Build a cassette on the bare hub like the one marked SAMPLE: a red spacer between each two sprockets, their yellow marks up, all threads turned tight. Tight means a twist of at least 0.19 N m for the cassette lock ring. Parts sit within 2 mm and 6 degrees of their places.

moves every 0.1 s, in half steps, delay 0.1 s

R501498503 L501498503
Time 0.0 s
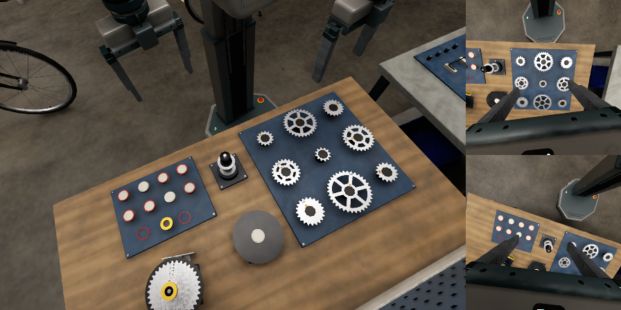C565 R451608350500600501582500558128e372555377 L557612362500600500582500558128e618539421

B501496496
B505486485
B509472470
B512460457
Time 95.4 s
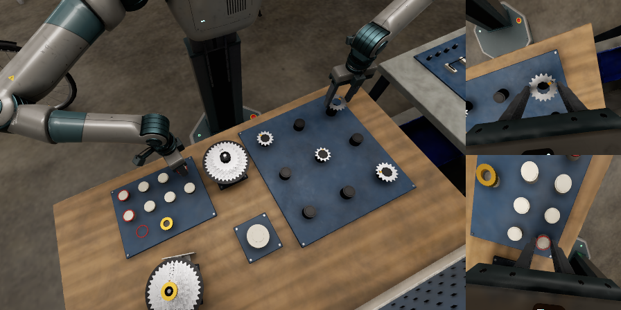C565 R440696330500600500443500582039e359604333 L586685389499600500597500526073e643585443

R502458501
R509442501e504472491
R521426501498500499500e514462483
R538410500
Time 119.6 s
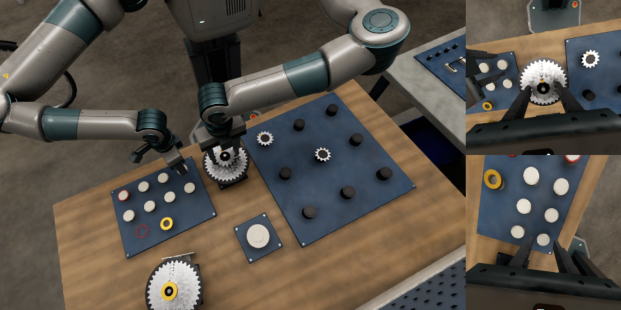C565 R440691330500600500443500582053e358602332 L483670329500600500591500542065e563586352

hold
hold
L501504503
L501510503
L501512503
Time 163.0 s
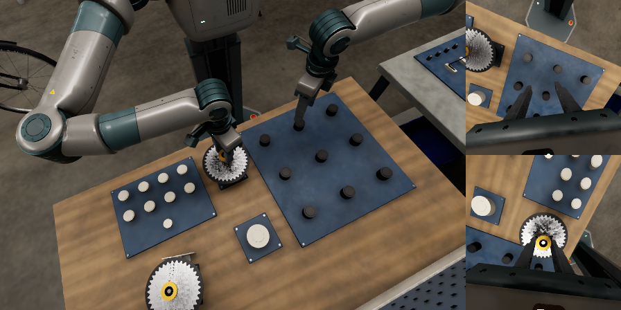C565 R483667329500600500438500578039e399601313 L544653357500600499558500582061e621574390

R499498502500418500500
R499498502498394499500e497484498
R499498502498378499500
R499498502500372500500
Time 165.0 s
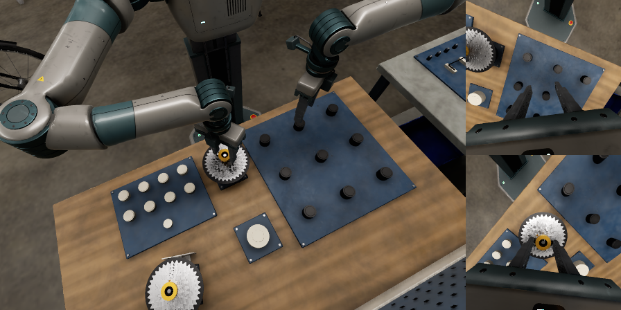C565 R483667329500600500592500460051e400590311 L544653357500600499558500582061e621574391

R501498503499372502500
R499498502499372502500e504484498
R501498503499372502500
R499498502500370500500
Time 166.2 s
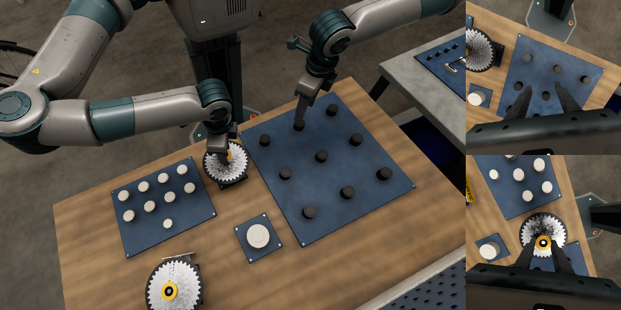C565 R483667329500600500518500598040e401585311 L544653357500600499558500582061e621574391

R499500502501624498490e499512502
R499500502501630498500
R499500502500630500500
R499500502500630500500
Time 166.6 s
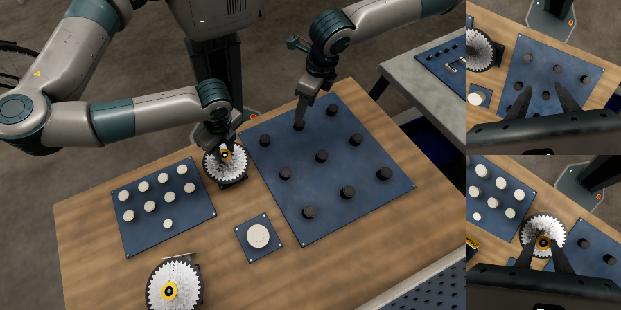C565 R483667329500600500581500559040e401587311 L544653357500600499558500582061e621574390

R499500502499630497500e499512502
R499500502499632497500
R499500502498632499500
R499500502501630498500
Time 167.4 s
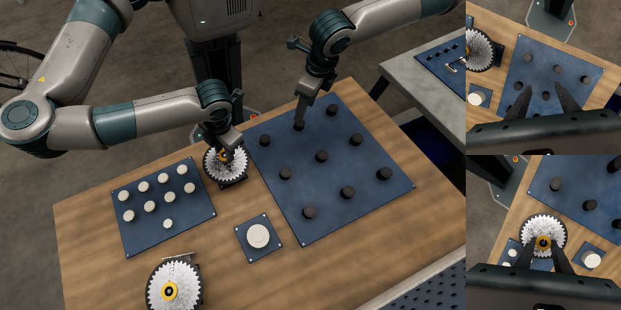C565 R483667329500600500563500423040e400591311 L544653357500600499558500582061e621574391

R499500502498632499500
R499500502498632499500e499514502
R499500502498630499500
R499500502498630499500
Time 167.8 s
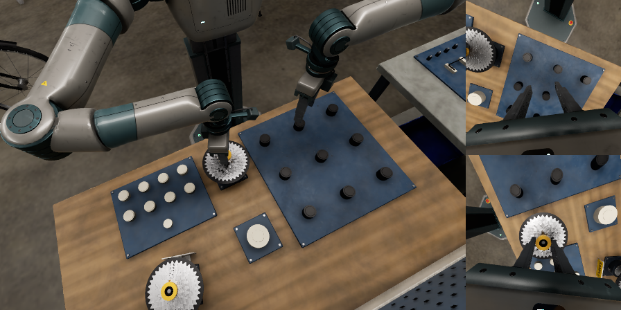C565 R483667329500600501477500403040e400594312 L544653357500600499558500582061e621574390

R499500502498630499500
R499500502498630499500e499514502
R499500502500630500500
R499500502500632500500
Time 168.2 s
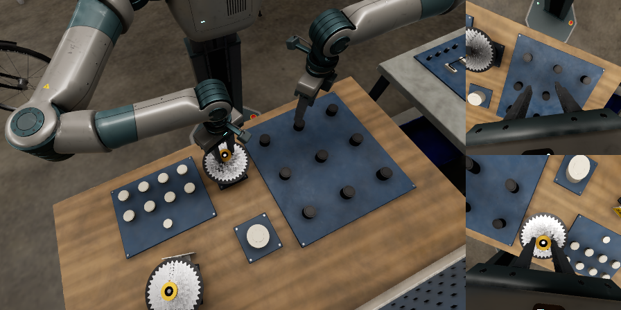C565 R483667329500600500420500440040e399596312 L544653357500600499558500582061e621574390

R499500502500632500500
R499500502500630500500e503516502
R499500502500630500500
R499500502500626500500
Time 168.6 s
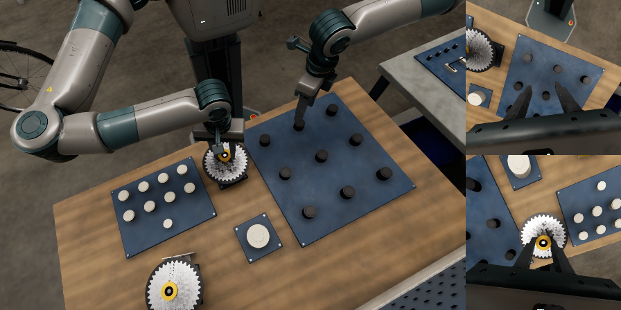C565 R483667329500600500404500527040e399600312 L544653357500600499558500582061e621574390

R499500502500608500500
R499500502500582500500
R499500502500548500500
hold
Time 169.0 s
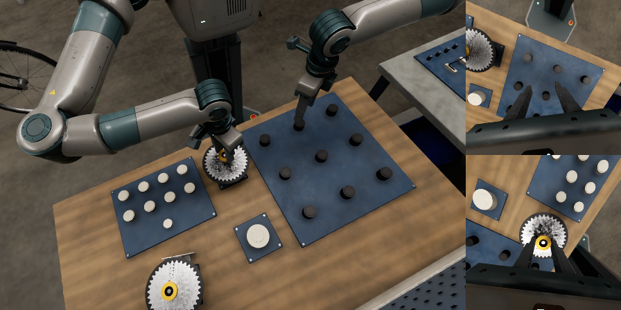C565 R483667329500600500438500578040e399602313 L544653357500600499558500582061e621574390

R499500502500506500500
Re501492498
hold
hold
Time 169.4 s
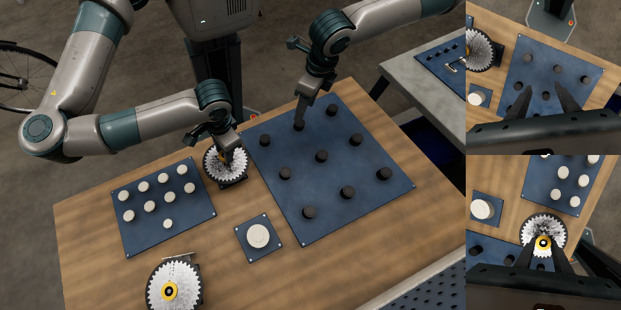C565 R483667329500600500442500582040e399602313 L544653357500600499558500582061e621574390

hold
R499500502500478500511
R499500502500452500500
R499500502500418500500
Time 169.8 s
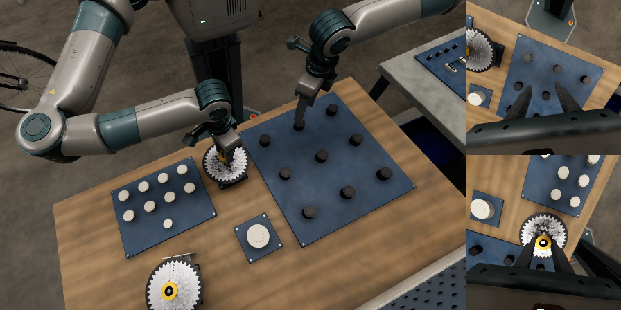C565 R483667329500600500440500580046e399601313 L544653357500600499558500582061e621574390

R499498502500392500500
R499498502500376500500
R499498502500372500500e504484498
R499498502500370500500
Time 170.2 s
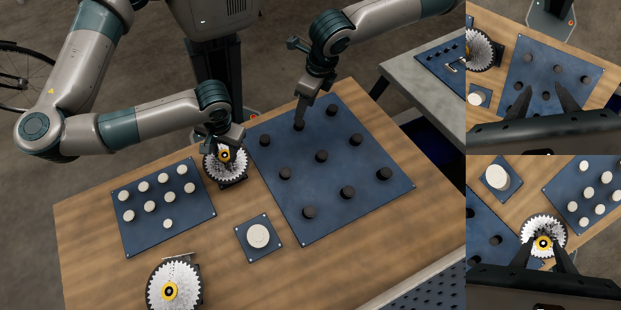C565 R482668329500600500405500532051e399600313 L544653357500600499558500582061e621574390

R501498503500370500500
R501496503500370500500e502480497
R501498503500370500500
R499498502500370500500
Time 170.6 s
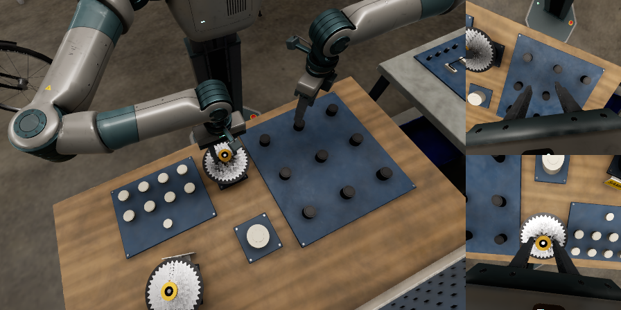C565 R483667329500600500416500445051e400596312 L544653357500600499558500582061e621574390

R499498502500370500500
R499498502500370500500
R499498502500370500500e501486498
R499498502500370500500
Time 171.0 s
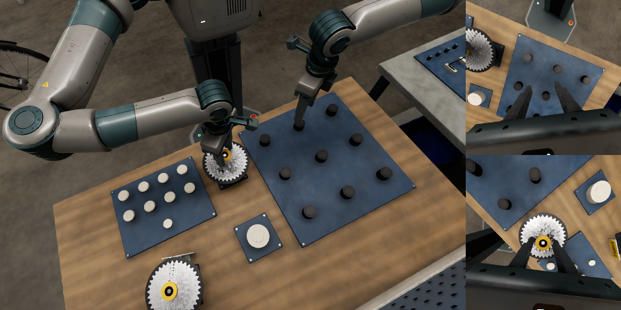C565 R483667329500600500472500404051e400594312 L544653357500600499558500582061e621574390

R501498503500368500500
R500498504500368500500e501486498
R499498502500370500500
R499498502500370500500
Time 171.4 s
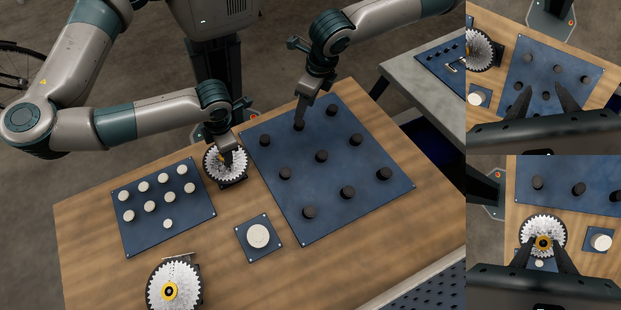C565 R483667329500600500551500414051e400592311 L544653357500600499558500582061e621574390

R499498502500370500500e501484498
R499498502500370500500
R499498502500370500500
R501498503499370502500
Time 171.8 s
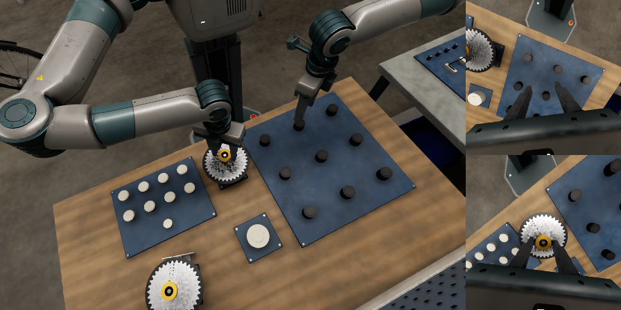C565 R482667329500600500599500487051e400588311 L544653357500600500558500582061e621574391

R501498503499370502500e504490498
R501498503499370502500
R499498502500370500500e503486499
R499500502500370500500
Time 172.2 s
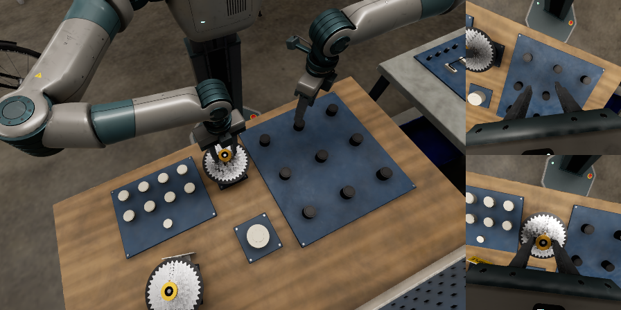C565 R483667329500600500584500555051e401587311 L544653357500600499558500582061e621574391

R499498502500374500500
R499498502500392500500
R499498502500422500460
R499498502500474500460e503494499
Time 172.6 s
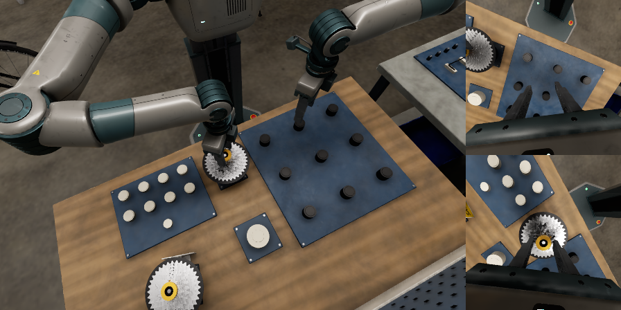C565 R483667329500600500522500598051e401585311 L544653357500600500558500582061e621574390

R499498502500526500460
R499498502497574501490
R499498502498606499490
R499498502500624500490
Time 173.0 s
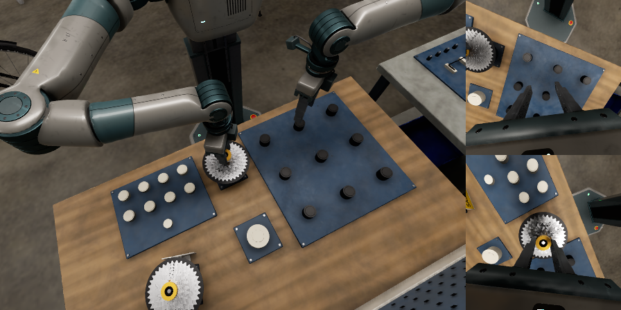C565 R483667329500600500525500597039e401585311 L544653357500600499558500582061e621574391

R499498502500630500500e500510500
R499498502500632500500
R499500502500630500500
R499500502500630500500
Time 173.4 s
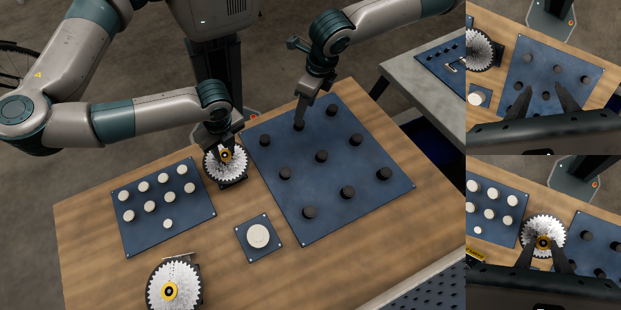C565 R483667329500600500586500551039e400587311 L544653357500600499558500582061e621574391

R499500502500630500500e500510500
R499500502500632500500
R499500502500632500500
R499500502498630499500
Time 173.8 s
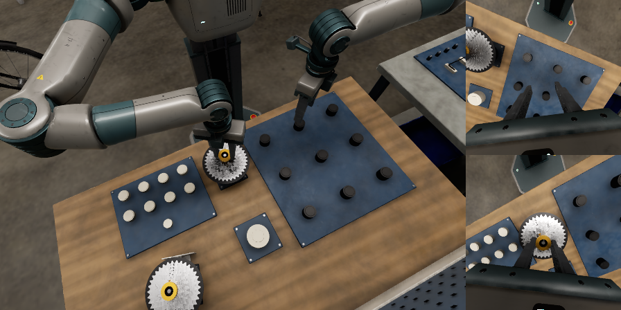C565 R483667329500600500593500463039e400590311 L544653357500600499558500582061e621574391

R499500502498630499500
R499500502499630497500e496512502
R499500502499630497500
R499500502499630497500
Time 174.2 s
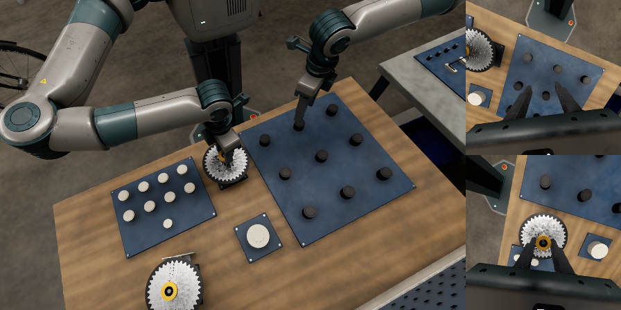C565 R483668329500600500537500407039e400592311 L544653357500600499558500582061e621574391

R499500502498632499500
R499500502498632499500e499516502
R499500502500630500500
R499500502500630500500
